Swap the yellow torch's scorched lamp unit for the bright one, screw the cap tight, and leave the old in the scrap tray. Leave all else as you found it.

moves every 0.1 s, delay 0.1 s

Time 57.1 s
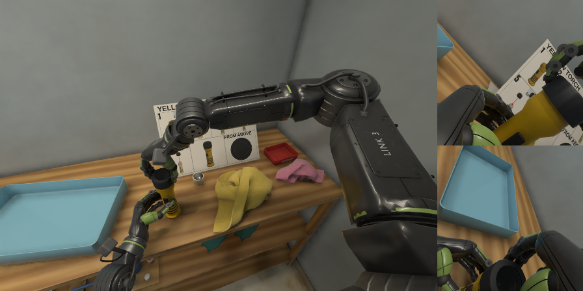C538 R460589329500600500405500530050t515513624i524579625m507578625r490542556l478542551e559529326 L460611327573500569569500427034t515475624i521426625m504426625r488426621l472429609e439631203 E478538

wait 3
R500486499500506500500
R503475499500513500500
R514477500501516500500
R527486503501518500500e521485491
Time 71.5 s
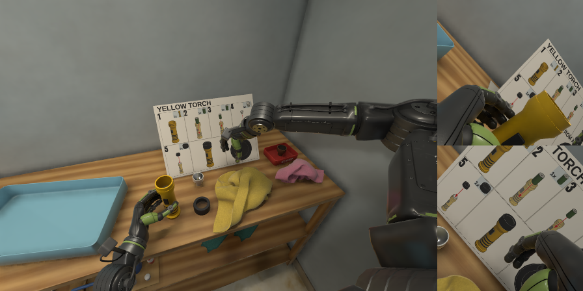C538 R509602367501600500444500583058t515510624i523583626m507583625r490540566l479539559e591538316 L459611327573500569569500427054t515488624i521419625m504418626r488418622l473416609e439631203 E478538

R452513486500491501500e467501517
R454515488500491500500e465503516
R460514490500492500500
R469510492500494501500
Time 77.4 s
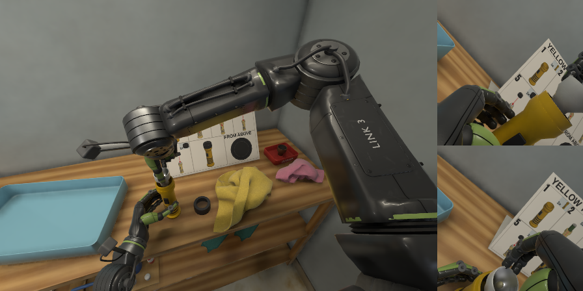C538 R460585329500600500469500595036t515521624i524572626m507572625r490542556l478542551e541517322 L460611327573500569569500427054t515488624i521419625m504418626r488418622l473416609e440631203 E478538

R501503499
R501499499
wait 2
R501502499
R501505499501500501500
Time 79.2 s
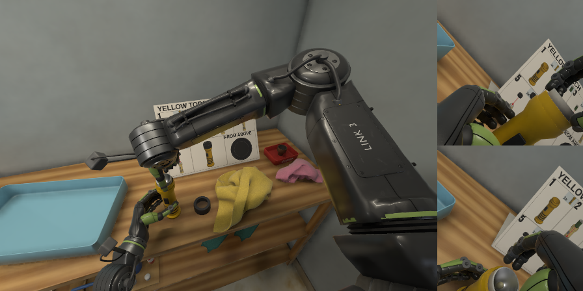C538 R461590329500600501469499595055t515512625i524582626m506582626r490541559l478540553e540521323 L460611327573500569569500427054t515488624i521419625m504418626r488418622l473416609e440631203 E478538

Rr500500504
Rr500500502l500500502
Rr500500502
Rl501500502
hold
Rr500500501
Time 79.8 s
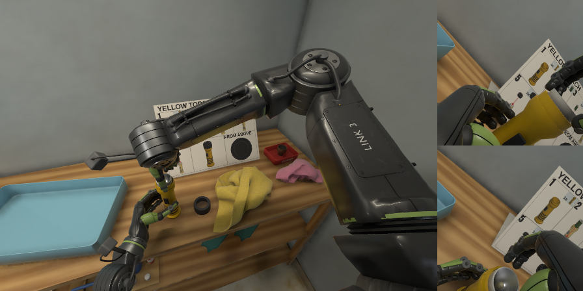C538 R461590329500600501469499595056t515511625i524583626m507582625r490540565l479539558e540521323 L460611327573500569569500427054t515488624i521419625m504418626r488418622l473416609e440631203 E478538

R501497499l500500501
R502488499 L499498499
R505479500t500494500i500506500m500506500
R519481502t500492500i500508500m500508500e521488496 L499498498
R534490505 Lt500495500i500505500m500505500r500505500l500504500
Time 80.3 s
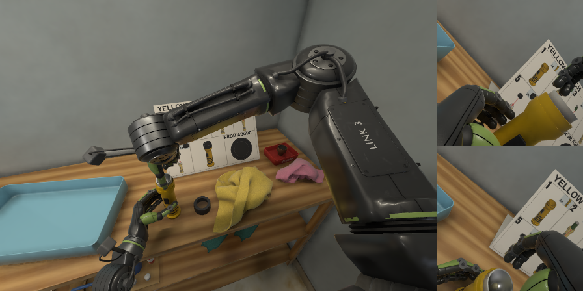C538 R461586329499600501469499595058t515510625i524584626m507583626r490540566l479539559e542519322 L459611327573500569569500427054t515488624i521419625m504418626r488418622l473416609e440631203 E478538

R544499507 L501499499
R547506508 Li500505500m500505500r500505500l500504500
R540519507500500499500 L501499500t500496500i500505500m500505500r500505500l500504500
R529532505 Lt500496500i500505500m500505500r500505500l500504500
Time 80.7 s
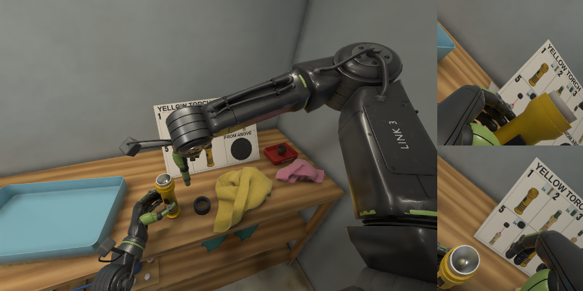C538 R478585332499600501469499595072t515503625i524590626m507590625r490540566l479539559e560519322 L459611327573500569569500427045t515484624i521423625m504423626r488422622l473420609e439631203 E478538

R515541503e508520506 Lt500496500i500505500m500505500r500505500l500504500
R504544501e496520508 Lt500496500i500499500m500500499r500505500l500504500
R500545499e489523509 Lt500499500i500501500m500501500r500506500l500507500
R499543499 Lt501484496i500509498m500505498r500502499
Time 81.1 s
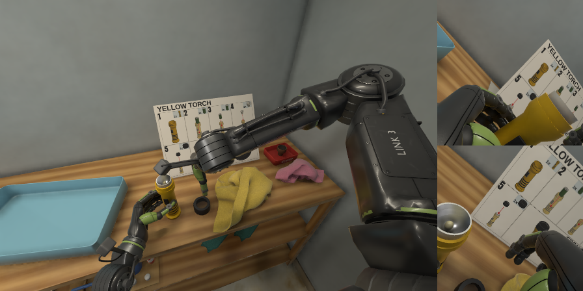C538 R486602333500600500469500595072t515503625i524590626m507590625r490540566l479539559e565528324 L459611327573500569569500427038t515481625i521427626m504427626r488428622l473425609e439631203 E478538

R500535499 Lt502469491i500517496m500510498r500505499
R500525499 Lt504459483i499522493m500512496r500507498
R500512499 Lt504460484
Lt504460484i499523493m500513496r501507498l500502500
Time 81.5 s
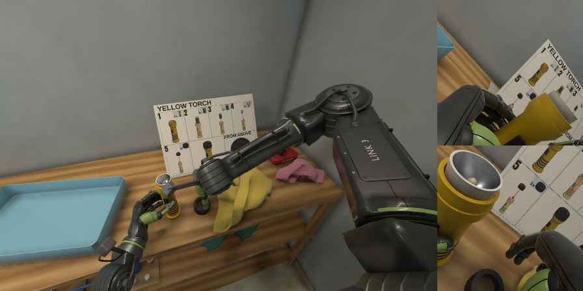C538 R486617333500600500469500595072t515503625i524590626m507590625r490540566l479539559e562537327 L459611327573500569569500427034t515478624i521429625m504428625r487428622l473430609e439631203 E478538

hold
hold
R498508499 Lm501513496
R497517499t501506500i499498500m500497500r500500499
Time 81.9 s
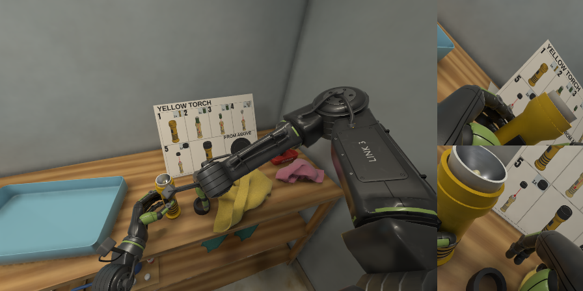C538 R486618333500600500469500595072t515503625i524590626m507590625r490540566l479539559e561538328 L459611327573500569569500427034t516478624i521429625m503429625r488429622l473432609e439631203 E478538

R498520499500501500500t500503500i500497500r500499500e492511503 Ll500502500
R499517500t501510500i499495500m500495499r500500499l500500499e493510502
R499515499t500499500i500498500m500499500r500500501l501500500e495509502
R500512498t500499500
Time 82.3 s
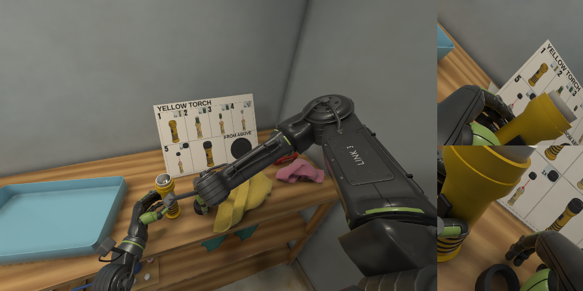C538 R486626333500600500469500595065t515508625i524587626m507587625r490540566l478539559e559543329 L459611327573500569569500427034t516478624i521429625m504429625r488429622l473432609e439631203 E478538

R500506499l500500501
Ri500501500
R500499499
Rt500504500i500496500m500495500r500500499
hold
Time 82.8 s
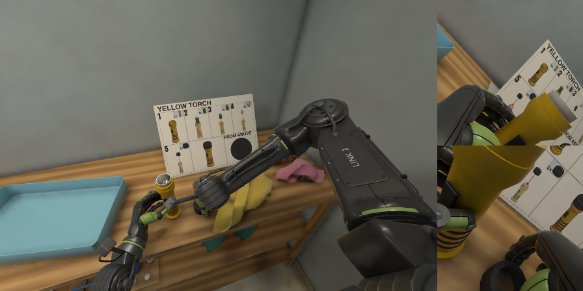C538 R485630333500600500469500595065t515507625i524587626m507587625r490540567l478539560e558545329 L459611327573500569569500427034t516478624i521429625m504429625r488429622l473432609e439631203 E478538

Rt500504500m500495500
Rt500504500i500496500m500495500
Rt500504500i500495500m500495500
Rm500498500
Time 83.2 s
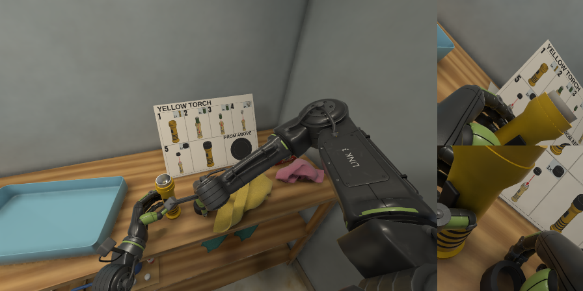C538 R485630333500600500469500595056t515511625i524583626m507581626r490540566l478539560e558545329 L459611327573500569569500427034t516478624i521429625m504429625r488429622l473432609e439631203 E478538

Rt500499500i500495500m500500499
Rt500511499m500494498r500500499l501500499
Rt501523496i499490498m499488497r500500497l501500497
Rt502534492i499486497m499485496
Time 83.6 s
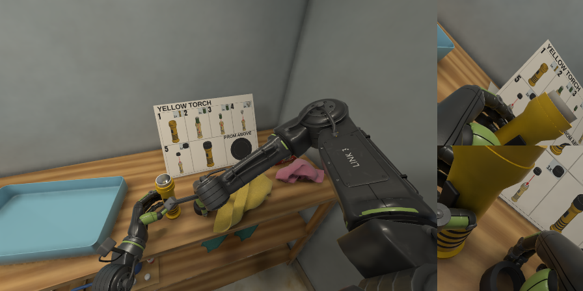C538 R485630333500600500469500595054t515510625i524579626m507580625r490540566l478539560e558545329 L459611327573500569569500427034t516478624i521429625m504429625r488429622l473432609e439631203 E478538

Rt503532493r500500497
R500497499500499500500t503533492i498483497m500483496r500500497l501500498
R500486499500495500500l501500498
R500472499500490500500r500500497l500500498
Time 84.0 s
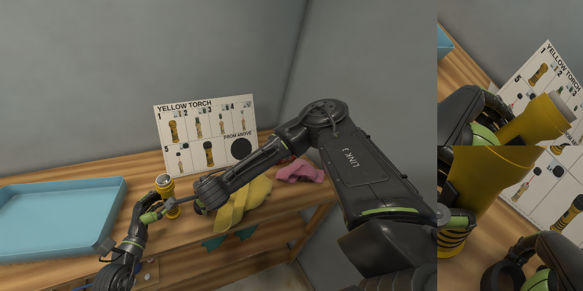C538 R485630333500600500469500595050t515514624i524579625m506579625r490540562l479539557e558545329 L459611327573500569569500427034t516478624i521429625m504429625r488429622l473432609e439631203 E478538

R500463499500487500500r500500497l500500498e519473493
R500459499500485500500e520469490
R500456499500483500500r500501497l500501498
R501454498500482500500
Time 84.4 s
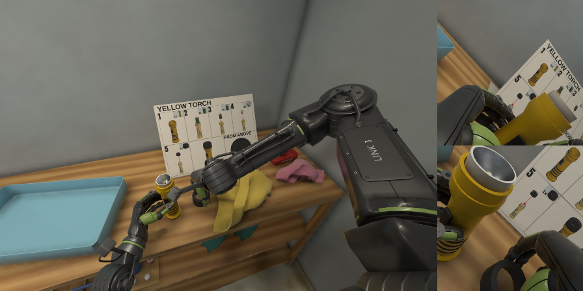C538 R485616333500600500453500588050t515514624i524579625m506579625r490540559l479540554e565535326 L459611327573500569569500427034t516478624i521429625m504429625r488429622l473432609e439631203 E478538

R501452498500482500500
R500452498500482500500r500501499l500501498e521474483
R495452498500482500500
R490454496500481500500
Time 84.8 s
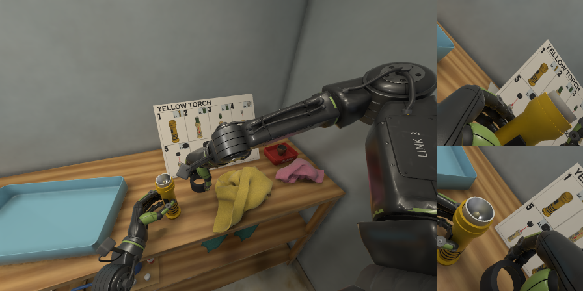C538 R485596333500600500431500572050t515514624i524579625m506579625r490541557l478541552e576524320 L459611327573500569569500427034t516478624i521429625m504429625r488429622l473432609e439631203 E478538

R479460495500481499500r499502499
R468468494499482499500
R459480492499482500500
R457491491500482500500e465498510 Lt502460484r500506499l501502499
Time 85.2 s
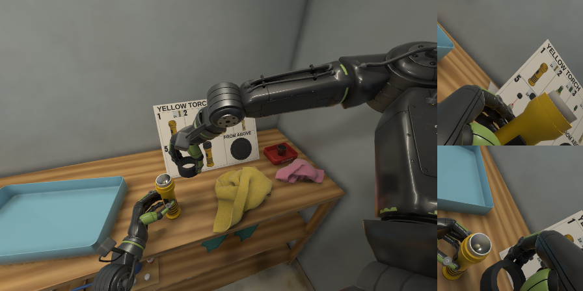C538 R479580332500600501416500554050t515514624i524579625m506579625r490542556l478541551e573517318 L459611327573500569569500427034t516478624i521429625m504429625r488429622l473433609e439631203 E478538

R464497492500485500500e468500508
R474498494500490501500
R487499497500495501500
R496499499
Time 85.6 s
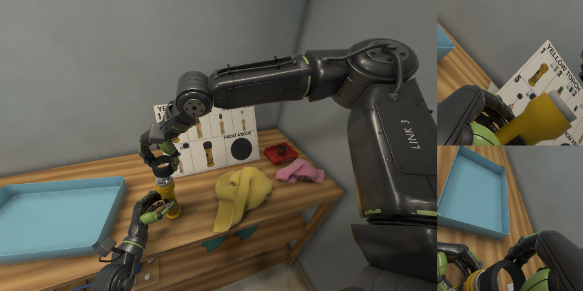C538 R462576329500600500405500532050t515514624i524579625m506579625r490543556l478541551e560517321 L459611327573500569569500427034t516478624i521429625m504429625r487429622l473433609e439631203 E478538

Ll499501500
hold
R500501498
R500511499
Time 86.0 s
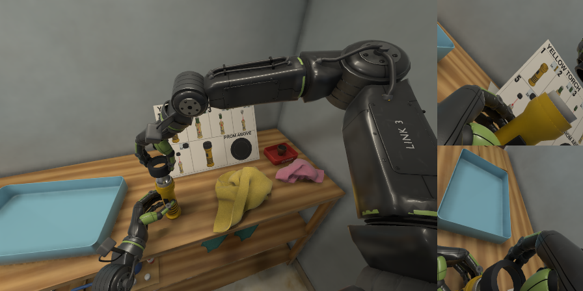C538 R460576329500600500405500530050t515514624i524579625m506579625r490543556l478541551e559518321 L459611327573500569569500427034t515478624i521429625m504429625r487429622l473433609e439631203 E478538

R499522499
R499525499
R499520499
R500511499
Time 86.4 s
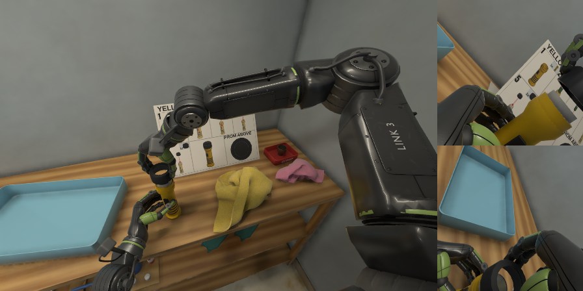C538 R460584329500600500405500530050t515514624i524579625m506579625r490543556l478541551e558521323 L459611327573500569569500427034t515478624i521429625m504429625r487429622l473433609e439631203 E478538

hold
hold
hold
R501498502495500502500
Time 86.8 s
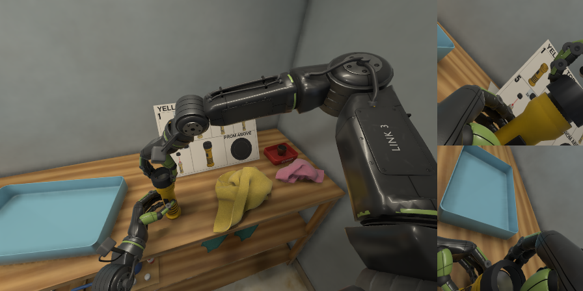C538 R460587329500600500405500530050t515514624i524579625m506579625r490543556l478541551e558522324 L459611327573500569569500427034t515478624i521429625m504429625r487429622l473433609e439631203 E478538

R502499504491500504500e509511503
R503501505490500504500e508512503
R502502503492500503500
R500502499
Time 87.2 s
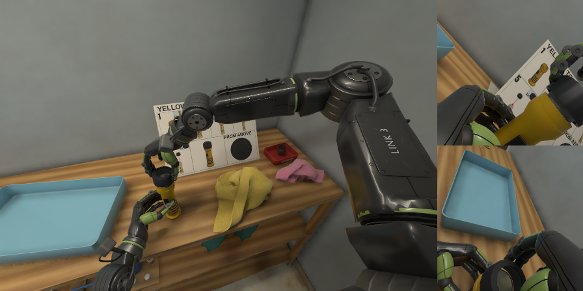C538 R461588330496599490405499530050t515514624i524579625m506579625r490543556l478541551e560526325 L459611327573500569569500427034t515478624i521429625m504429625r487429622l473433609e439631203 E478538

R499500497
R499500495502500499500
R499500495504500498500
R498501496507500497500
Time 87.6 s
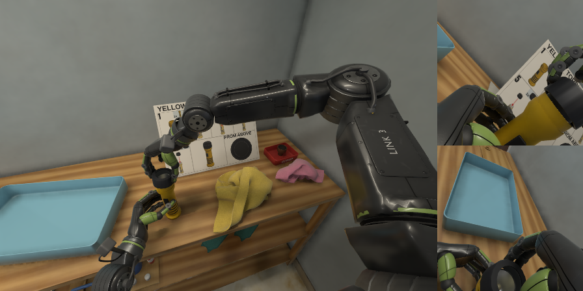C538 R460589329495599488405499530050t515514624i524579625m506579625r490543556l478541551e561527325 L459611327573500569569500427034t515478624i521429625m504429625r487429622l473433609e439631203 E478538

R499502497509500497500
R499503497508500497500
R500502499505500498500
Rt502532492
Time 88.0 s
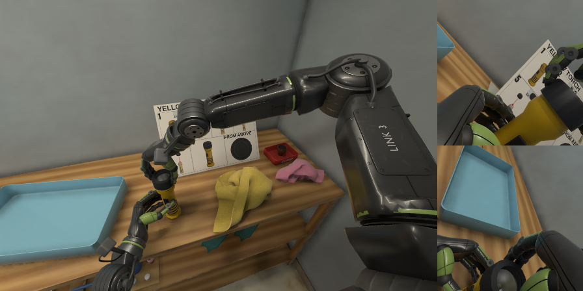C538 R460590329499600498405500530050t515514624i524579625m506579625r490543556l478541551e558523324 L459611327573500569569500427034t515478624i521429625m504429625r487429622l473433609e439631203 E478538

R500500500501500500500
hold
hold
R500500500500508500500t501531493
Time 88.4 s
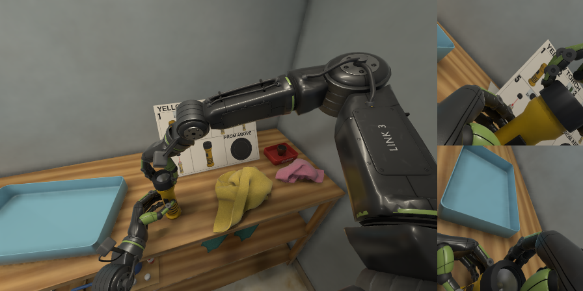C538 R460590329500600500405500530050t515513624i524579625m506578625r490543556l478541551e557522324 L459611327573500569569500427034t515478624i521429625m504429625r487429622l473433609e439631203 E478538

R500500500500517500500t501529494i499484498m500485496
R500500499500528500500t501528494i499485498e490499501
R501500500500537500500t501527495i498486498m500486497e486509505
R500500500500544500500t502526495
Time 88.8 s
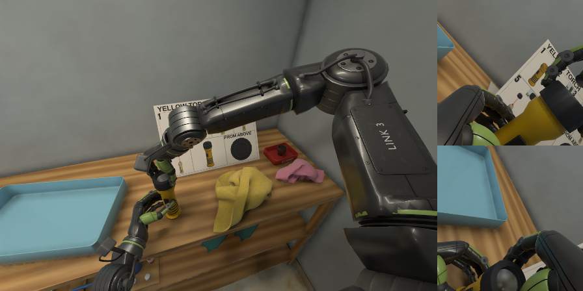C538 R460590329500600500414500551050t514513624i524579625m506578625r490543556l478541551e555521324 L459611327573500569569500427034t515478624i521429625m504429625r487429622l473433609e439631204 E478538

R500501500500550500500t502525495i498487498m500487497
R500501499501553500500
R500501499500554499500e449491489
R500501499500555499500
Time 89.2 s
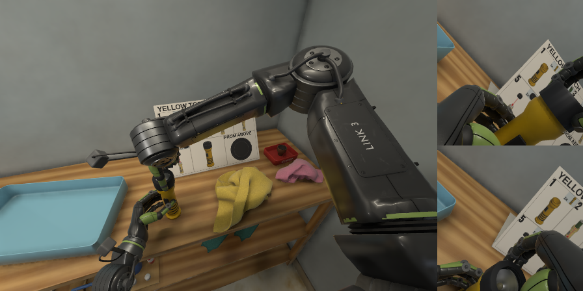C538 R460590329499600500469500595050t514513624i524578625m506578625r490543556l478541551e540520323 L459611327573500569569500427034t515478624i521429625m504429625r487429622l473433609e439631204 E478538

R501501499500555499500e451499486
R501501498499555499500e455502486
R501501498499554499500
R501501498499543499500t502514499i499494500m500493499e473521497
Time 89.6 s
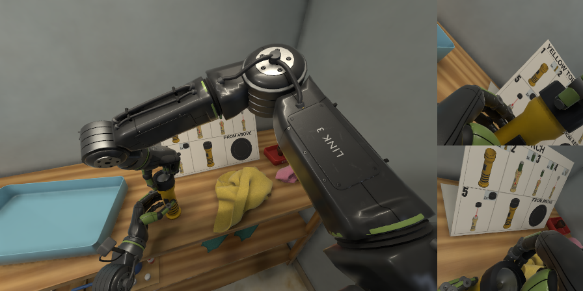C538 R461590330499600500556500583050t514512624i524578625m506578625r490543556l478541551e521519317 L459611327573500569569500427034t515478624i521429625m504429625r487429622l473433609e439631204 E478538

R501501498499521499500t500501500i500499500m500499500
Rt500498500i500502500m500502500
R501501499499498500500t500497500i500504500m500504500
R500500499499496500500t501493500i500509500m500509500r500499502l500499501
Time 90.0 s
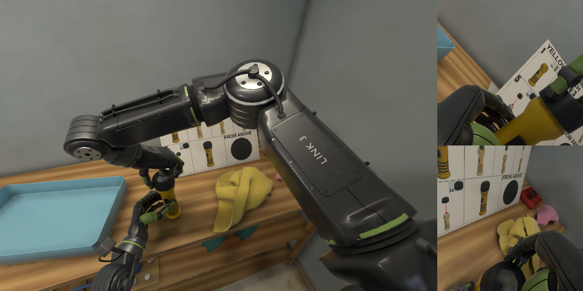C538 R461590329500600501577499564054t513510624i524580625m506579625r490543556l478541551e514524316 L459611327573500569569500427034t515478624i521429625m504429625r487429622l473433609e439631203 E478538

R501499499500496500500t501488500i500512500m500513500r500498504l500499503e502496499
R501499499500494501500t501492500m500510500r500499503l501498506e504491498
R501499499500488501500t501497500m500505500r500499506
R501498499500484500500i500501500e508491500
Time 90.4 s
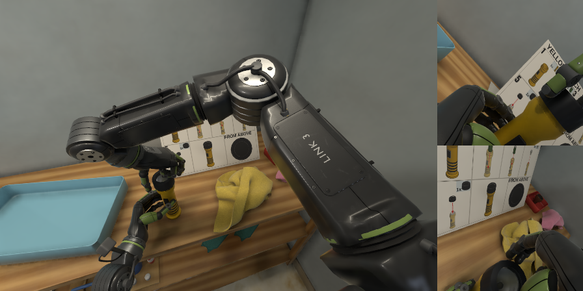C538 R461591329500600500573500569075t514500624i524591626m506591625r490541559l478540554e515522316 L459611327573500569569500427034t515478624i521429625m504429625r487429622l473433609e439631203 E478538

R501499500500482500500t500501500r500500504l500500502
R500499500500482500500t500501500r500500502l500500502
R500499499500482500500r500500502
R501499500500475501500l501500502
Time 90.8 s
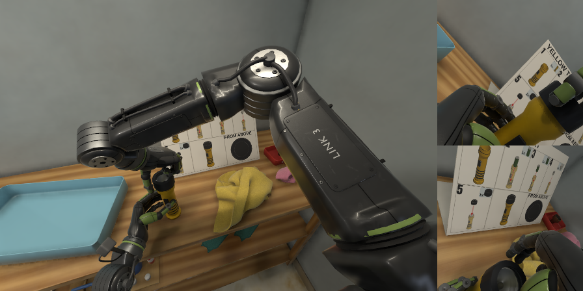C538 R461591329500600500550500587076t515501624i524592626m506592625r490541564l478539558e519519317 L459611327573500569569500427034t515478624i521429625m504429625r487429622l473433609e439631203 E478538

R501499500500460501500
R501498500501449501500t500502500m500499500r500499501
R501498500501445501500t500510500i500496500m500495500r500500499l500500499
R501498500500445500500t500503500i500499500m500499500r500500501l499500500e552507511
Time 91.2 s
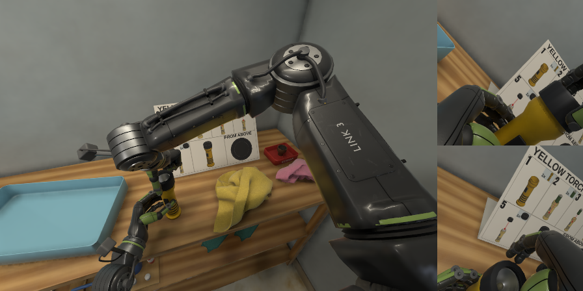C538 R460591329500600500490500599074t515502624i524592626m506591625r490540566l479539560e532519321 L459611327573500569569500427034t515478624i521429625m504429625r487429622l473433609e439631203 E478538

R501499499500445500500t500511500i500494500m500494500r500500499l500500499
R500499499500448501500t500498500i500499500m500499500r500500501l500500501e544512505
R500499500500454501500e532507501
R500498500500459501500
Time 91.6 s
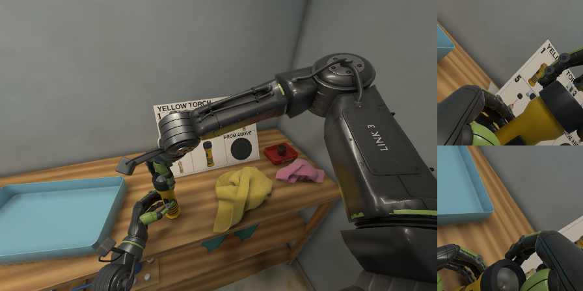C538 R460591329501600500422500563063t515509625i524587626m506587625r490540565l478539559e551523324 L459611327573500569569500427034t515478624i521429625m504429625r487429622l473433609e439631203 E478538

R500498500500462500500t500504500i500496500m500495500
R500499500499463500500t500505500m500495500
R500499500499464501500m500495500e505534509
R500499500500469501500t500504500i500496500m500495500e502538509
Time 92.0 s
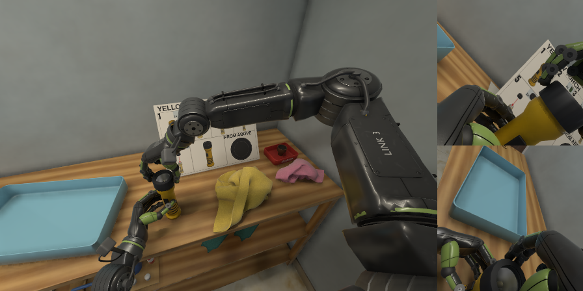C538 R460590329500600500401500511059t515510624i524585626m506583625r490541566l478539560e559529326 L459611327573500569569500427034t515478624i521429625m504429625r487429622l473433609e439631203 E478538

R501499499500479501500t500504500i500496500m500495500
R501499499500496500500t500504500i500495500m500495500e499511502
R500499499500518499500t500499500i500499500m500501500e504491498
R500500499501534499500t500507499i499497499m500496499r500500499l501500499
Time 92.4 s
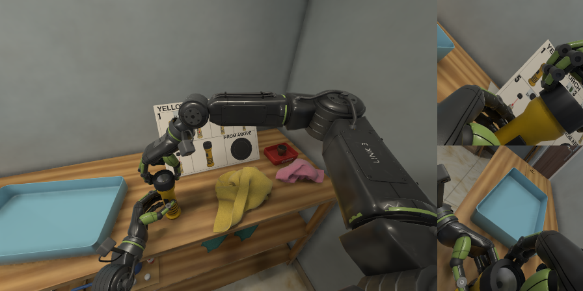C538 R460591329500600500400500493053t515512625i524581626m506580625r490541566l478539560e559540328 L459611327573500569569500427034t515478624i521429625m504429625r487429622l473433609e439631203 E478538

R500500499501539500500t501517498i499493499m500492498r500500497l501500497e499480496
R500500499500539500500t502524496i499489499m500488497
R500499500500541500500r500500497l501500497
R500499500500545500500t502524496i499487499m500487498r500500497l501501497
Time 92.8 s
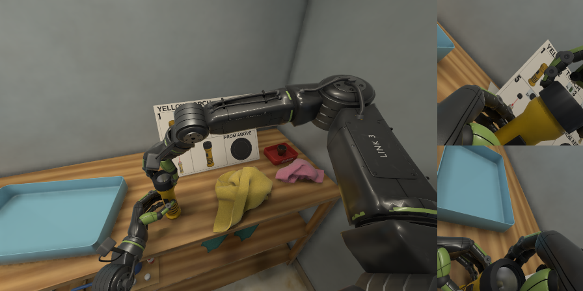C538 R461591329501600500412501547051t515514624i524581625m506579625r490541563l479539557e558532327 L459611327573500569569500427034t515478624i521429625m504429625r487429622l473433609e439631203 E478538

R499500499500549501500
R499500499500551500500r500500497l500500498
R499500499500551500500i498489498m499489497r500501497l500500498 Lm501514495
R500500499500551500500
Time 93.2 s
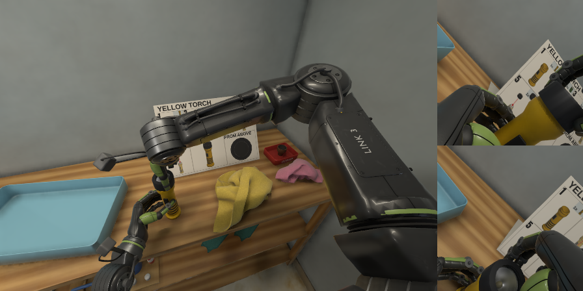C538 R461590329500600500465500594050t515513624i524579626m507578625r490540560l479540554e545527326 L459611327573500569569500427034t515478624i521429625m504429625r487429622l473433609e439631203 E478538

R500501498500551499500r500501497l500501498e453497490
R500501498500551499500
R500501498499550499500e458496485
R500501499499551499500t504525496r500501499l500501499e461490481
